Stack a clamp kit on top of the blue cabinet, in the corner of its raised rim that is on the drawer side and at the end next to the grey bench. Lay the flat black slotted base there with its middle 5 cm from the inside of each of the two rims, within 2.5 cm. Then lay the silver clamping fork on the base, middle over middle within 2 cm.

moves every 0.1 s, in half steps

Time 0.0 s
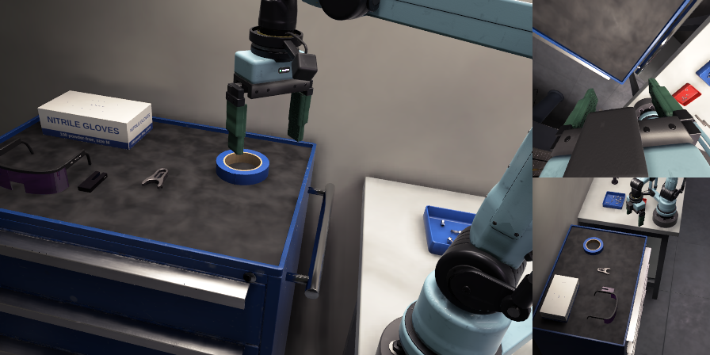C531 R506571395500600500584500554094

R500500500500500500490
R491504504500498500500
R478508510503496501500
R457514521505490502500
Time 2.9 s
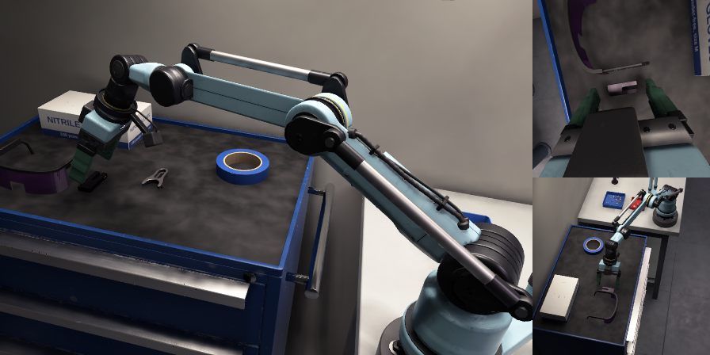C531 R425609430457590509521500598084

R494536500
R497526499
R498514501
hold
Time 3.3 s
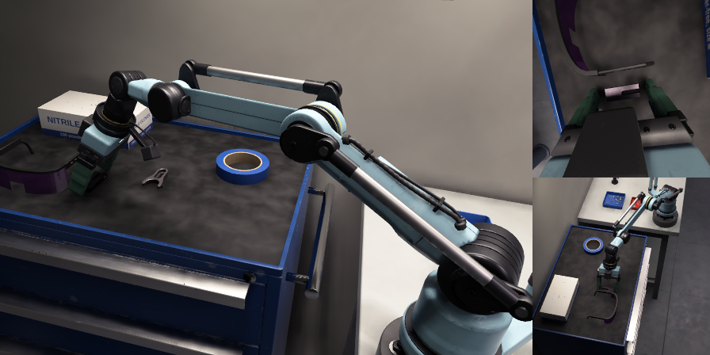C531 R424614430457590509521500598084

hold
R502500499500500500460
hold
R500500500
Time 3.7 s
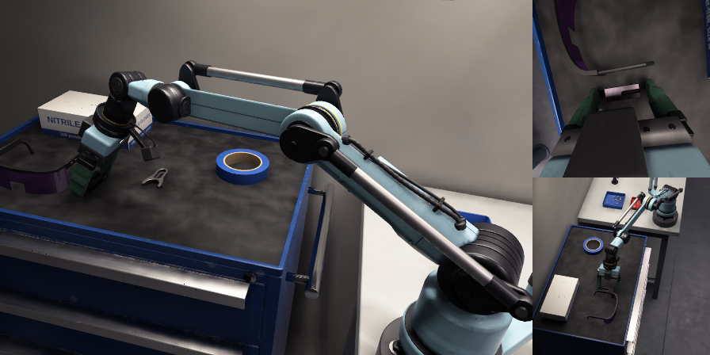C531 R424615430457590509521500598084

hold
hold
hold
R500498500
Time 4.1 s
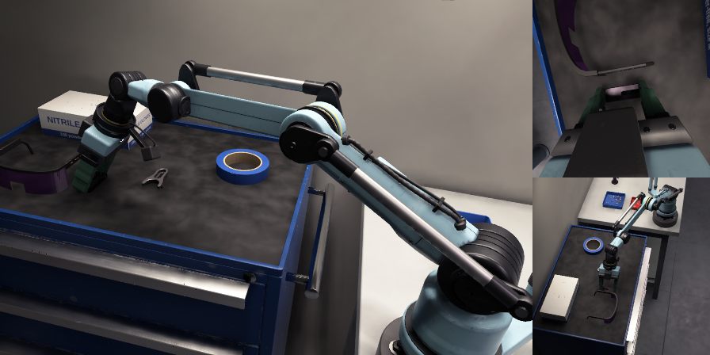C531 R424615430457590509521500598061

R500486500
R502474499
R511464496
R522460490
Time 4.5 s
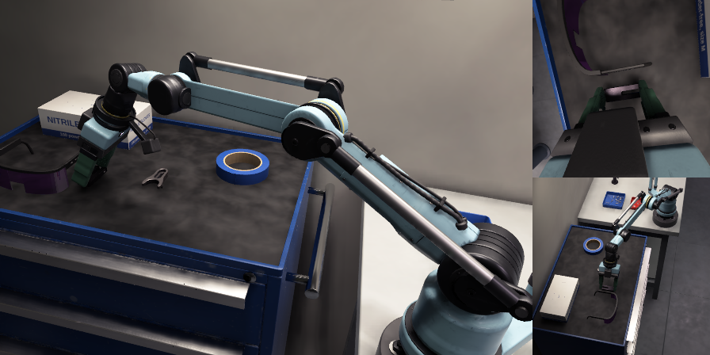C531 R425610430457590509521500598061

R524470489
R520482490
R513492495
R506498498
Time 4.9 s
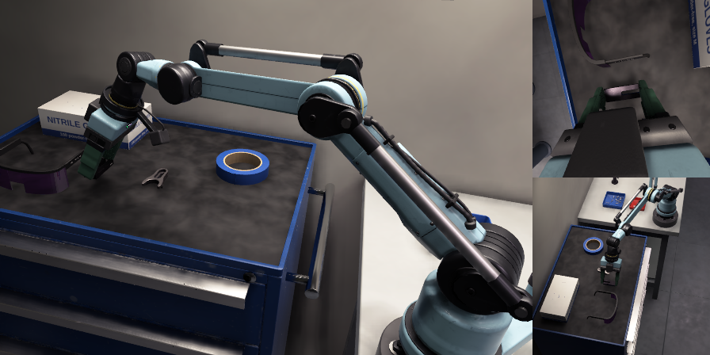C531 R429606428457590509521500598061

hold
hold
R516500492
R538498481
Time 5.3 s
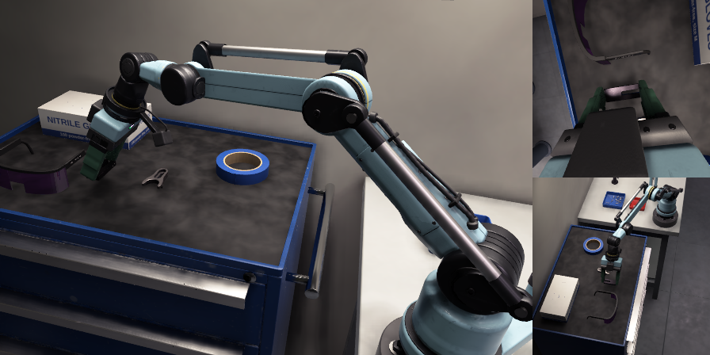C531 R431606427457590509521500598061

R565498469
R587498459
R602498453
R606498452
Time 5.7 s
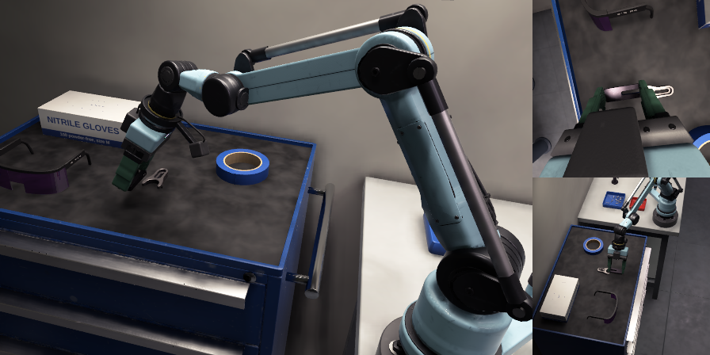C531 R449605419457590510521500598061

R608498451
R607498449
R605498450
R605498450
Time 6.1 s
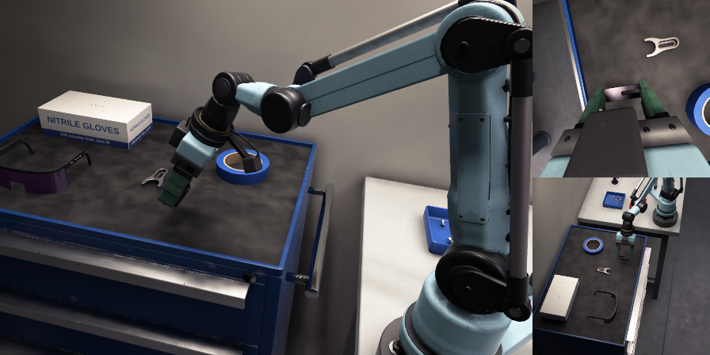C531 R471605408457590510521500598061

R609498450
R608500451
R606504452
R601512451
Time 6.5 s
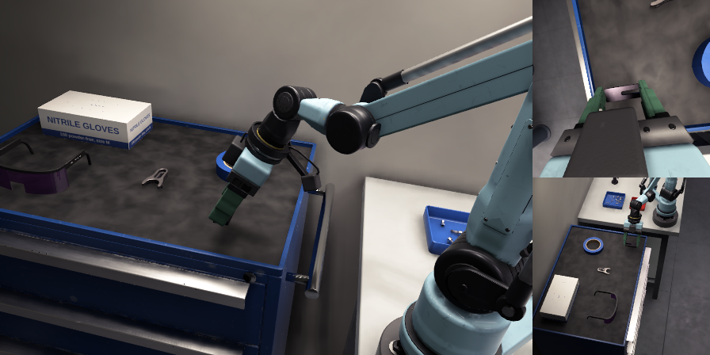C531 R491605399457590509521500598061

R581528461
R557542474
R529542487
R509532496
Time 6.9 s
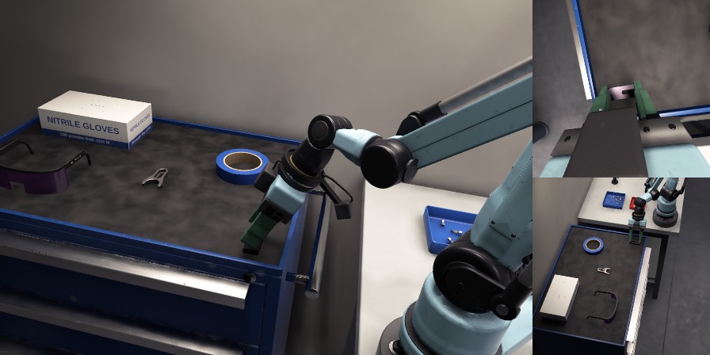C531 R504613393457590509521500598044

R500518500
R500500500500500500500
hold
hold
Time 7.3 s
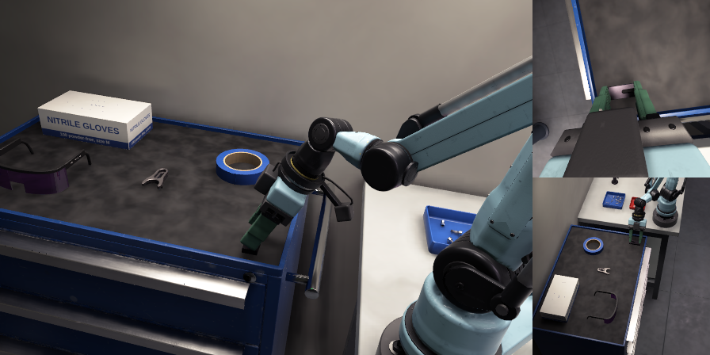C531 R504613393456590509521500598044

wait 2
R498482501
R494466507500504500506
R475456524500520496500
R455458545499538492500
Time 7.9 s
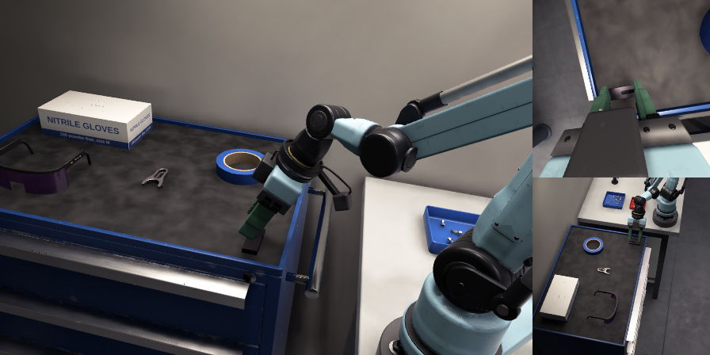C531 R502607395458590512527500596044

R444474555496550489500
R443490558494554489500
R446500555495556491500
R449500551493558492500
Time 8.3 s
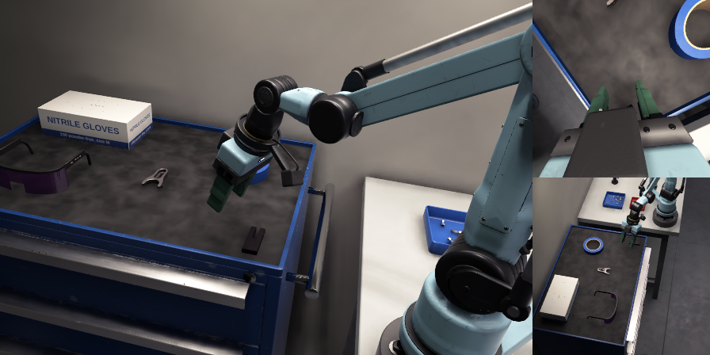C531 R490604407472593522560500580050

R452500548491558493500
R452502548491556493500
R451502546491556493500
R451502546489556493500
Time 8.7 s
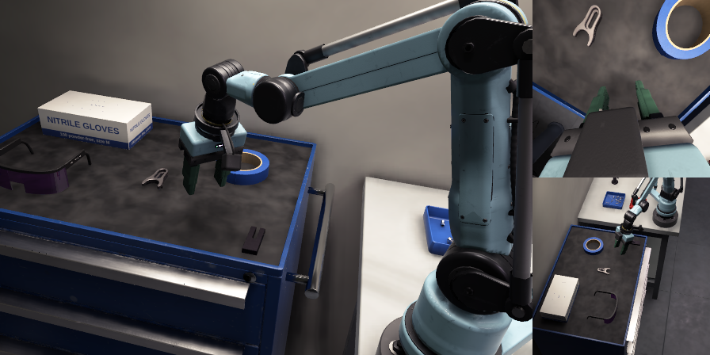C531 R480604416487596524587500550050

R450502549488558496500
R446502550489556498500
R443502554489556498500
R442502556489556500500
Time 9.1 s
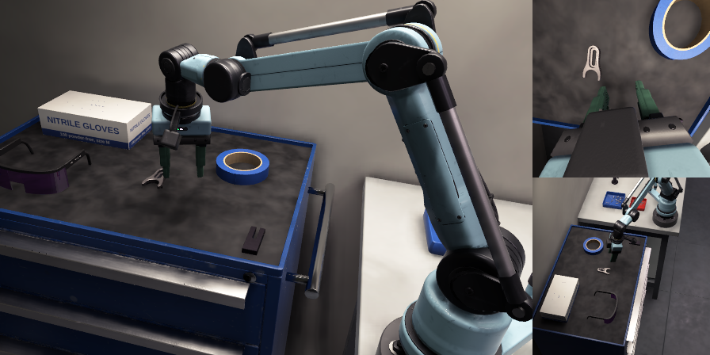C531 R469605427499598518599499511050

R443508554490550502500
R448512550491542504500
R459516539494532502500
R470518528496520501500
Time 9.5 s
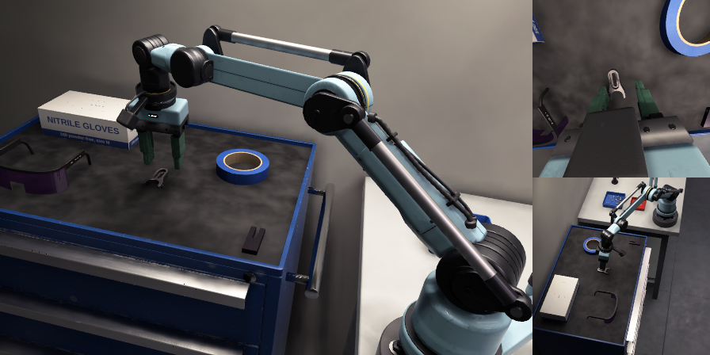C531 R458607437503599511598499480050

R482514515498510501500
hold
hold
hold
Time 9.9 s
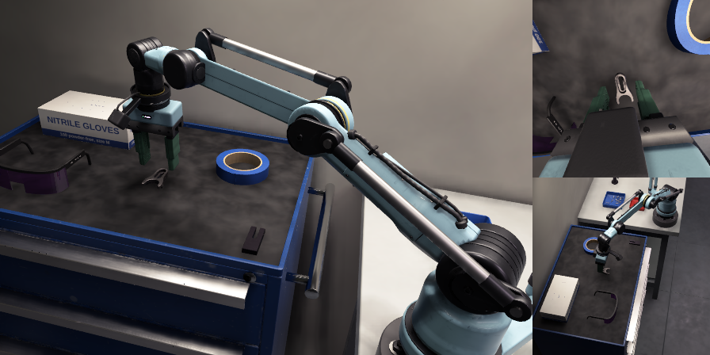C531 R456608439503599510597499475050

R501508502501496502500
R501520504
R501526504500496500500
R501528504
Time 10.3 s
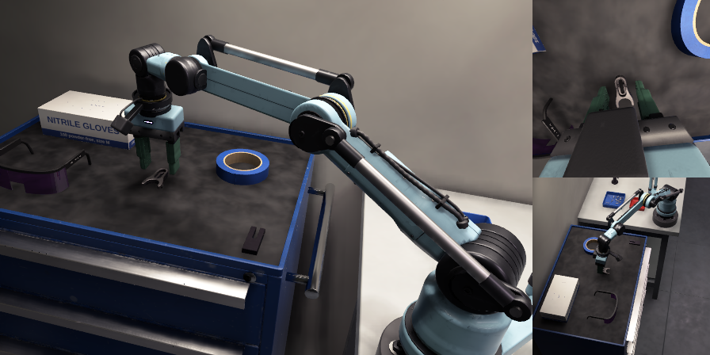C531 R456612439502599510597500478050

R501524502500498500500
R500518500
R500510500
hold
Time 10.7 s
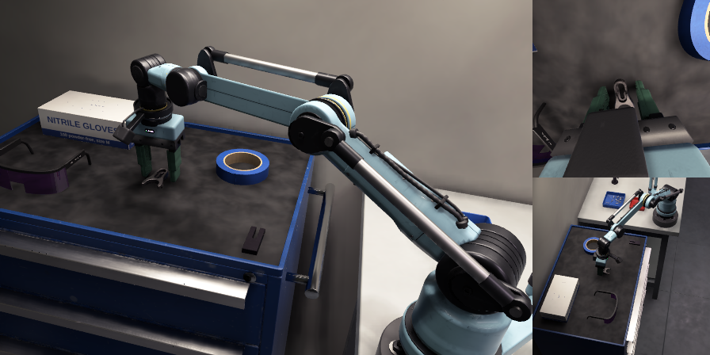C531 R457616440502599510598500479050

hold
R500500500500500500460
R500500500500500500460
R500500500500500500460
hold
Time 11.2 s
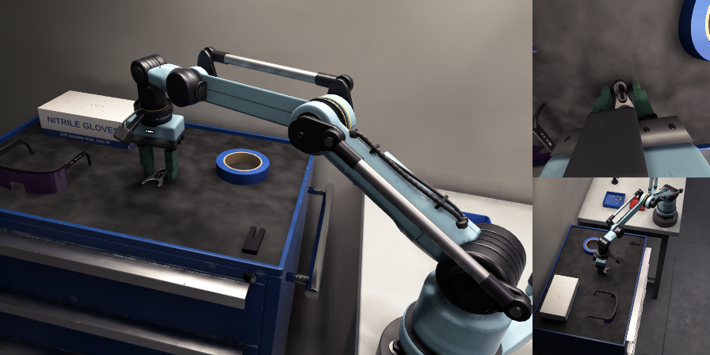C531 R457616440502599510598500479032

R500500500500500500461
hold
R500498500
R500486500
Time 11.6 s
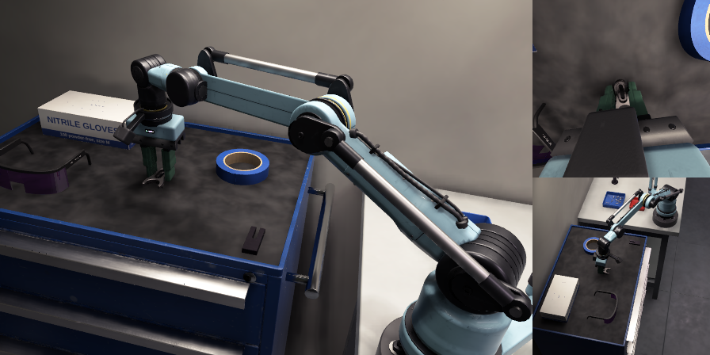C531 R457616440502599510598500479027

R501472497
R509464490
R517460483
R519470482
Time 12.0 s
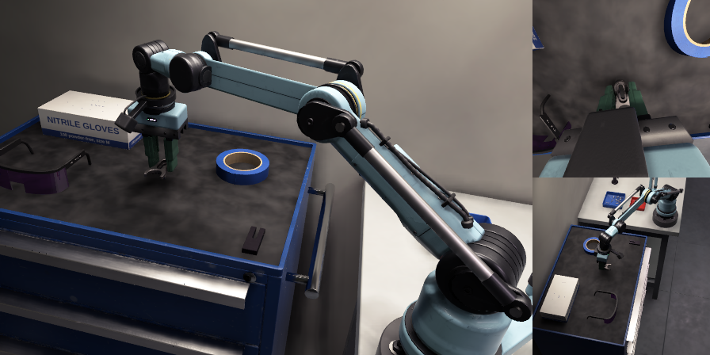C531 R459608437502599511598500479027

R515482484
R509492490
hold
hold
hold
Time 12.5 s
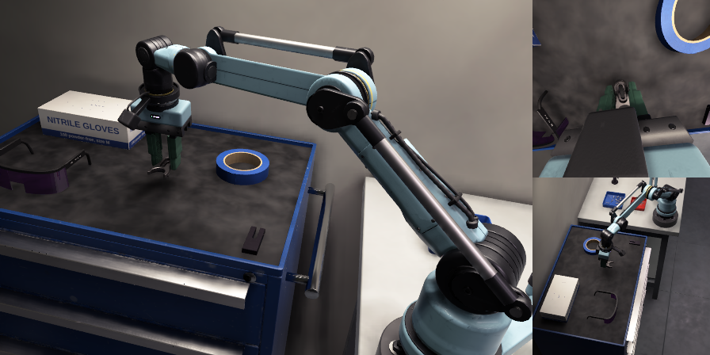C531 R460607436502599510598500479027

R511500489
R526500477
R545498462
R559498448
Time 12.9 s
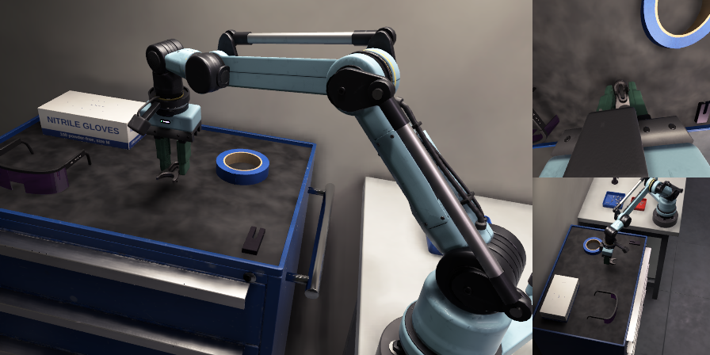C531 R467607430502599511598500479027

R570498437
R575498433
R577496432499502498500
R578496430
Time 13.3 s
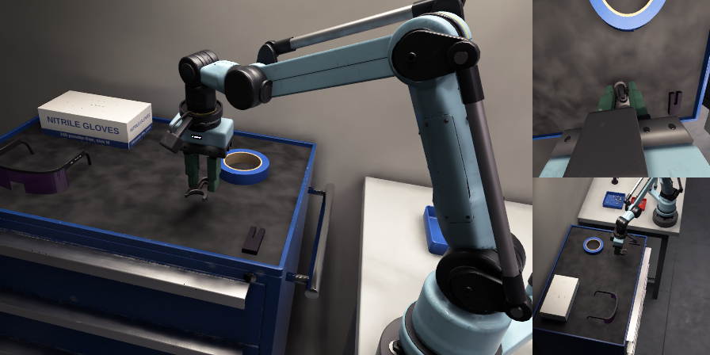C531 R483606416502599511598500478027

R577498432
R577498432
R575502433
R570508437
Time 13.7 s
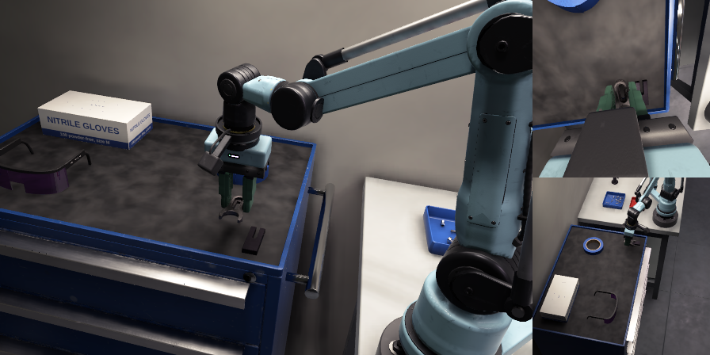C531 R498606402502599511598500478027

R556520451
R539528466
R518528485
R506524493
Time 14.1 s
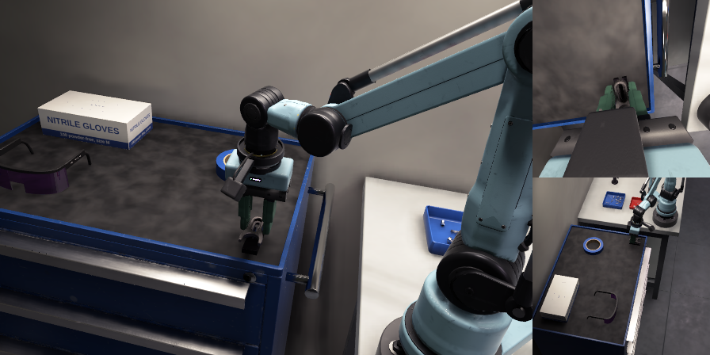C531 R505612396503599511598500478027

R500516500
R500508500500502500519
hold
R500500500500500500500
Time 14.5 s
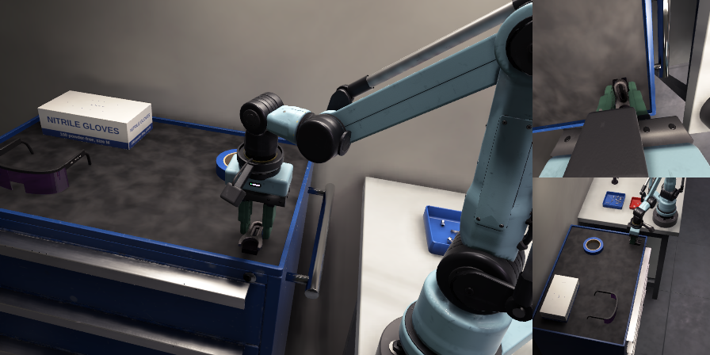C531 R505613396503599511597500477027

hold
hold
hold
hold
hold
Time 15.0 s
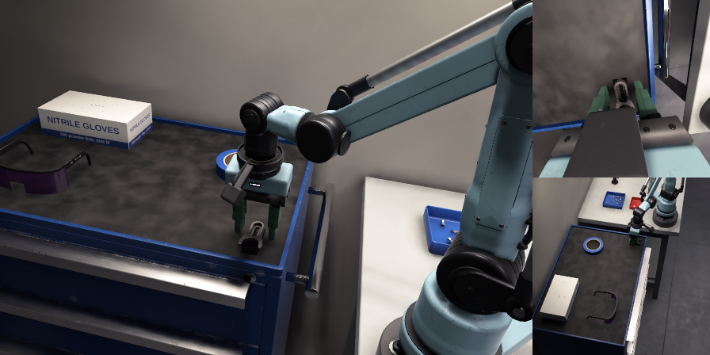C531 R505613396503599511597500477046

R500484500
R500462500
R499434498
R499416496
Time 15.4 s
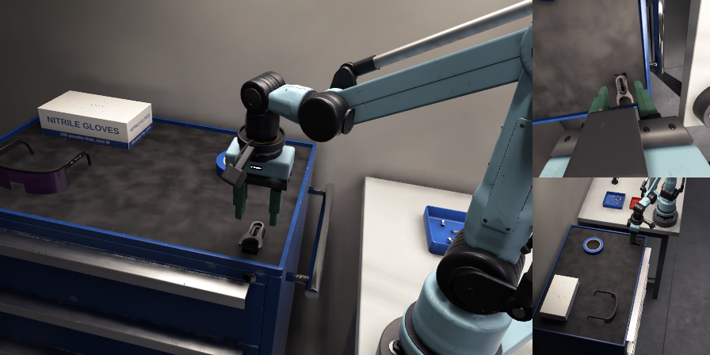C531 R505604396503599511597500477046

R498412494
R498420494
R498438494
R500460496
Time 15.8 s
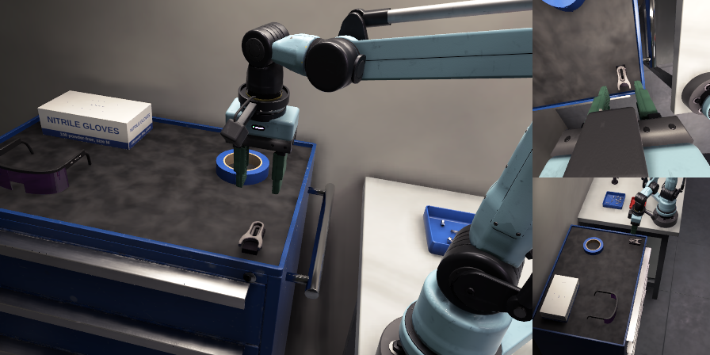C531 R505589395503599511597500477046

R501480497
hold
hold
R498500501
hold
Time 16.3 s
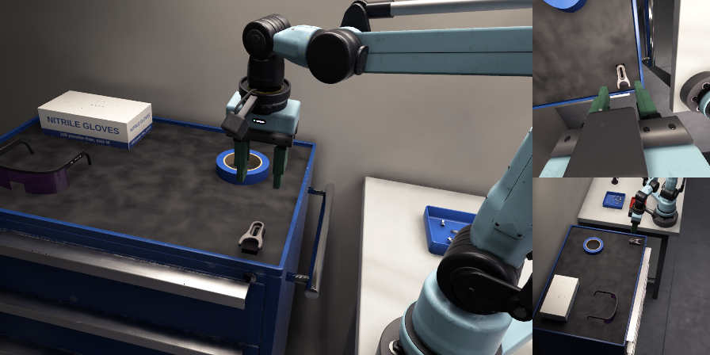C531 R505587395503599511597500477046

hold
hold
hold
hold
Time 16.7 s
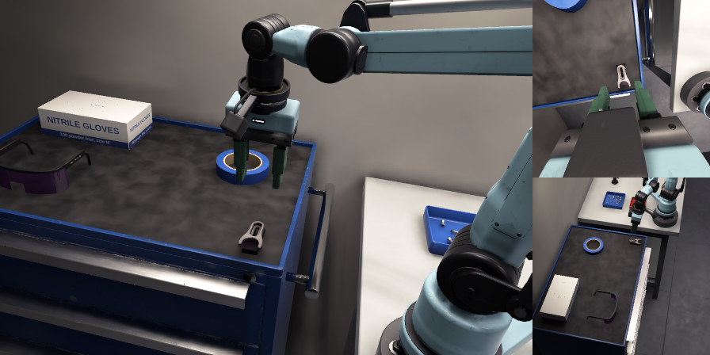C531 R505587395503599511597500477046

hold
hold
hold
hold
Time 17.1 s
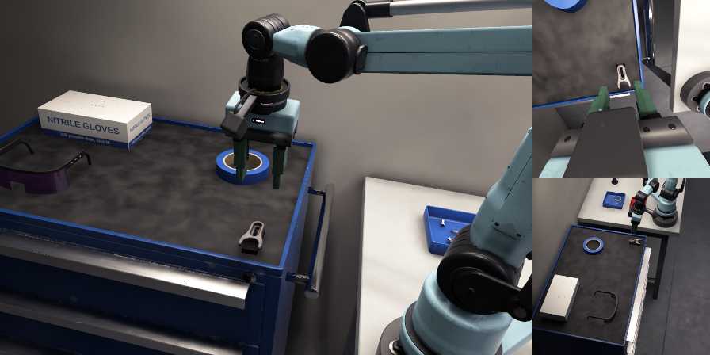C531 R505587395503599511597500477046

done
